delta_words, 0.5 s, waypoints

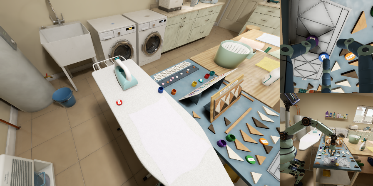R 734 573 55, -2 100 0, -35 -1 94, 48, tips 0 -32 147, 28 16 147, -28 16 147. Base. Camera 665, 0 77 64, 100 0 0

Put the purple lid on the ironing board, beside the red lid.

R right 41 down 39 near 15 cw 3 open 1t500500500i500500500m500500500
